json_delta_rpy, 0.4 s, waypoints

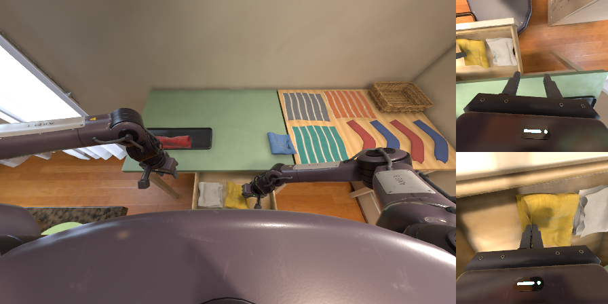R 317 -97 694, -1 28 -96, 7 96 28, 2. L 344 238 932, 0 0 -100, 17 99 0, 50. Base. Head 0 60. Camera 121 1 1507, 49 0 -87, 0 -100 0

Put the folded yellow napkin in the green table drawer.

{"right": {"position": {"x": -1.6, "y": -2.6, "z": -5.2}, "rotation": {"roll": 0.4, "pitch": -0.1, "yaw": 0.0}, "grip": 0.00}, "left": {"position": {"x": -0.5, "y": 0.4, "z": 0.0}, "rotation": {"roll": 0.0, "pitch": 0.0, "yaw": 0.5}}, "base": {"forward": 0.5, "left": 0.0, "turn_left": 0.0}, "head": {"pan": 0.0, "tilt": -0.1}}
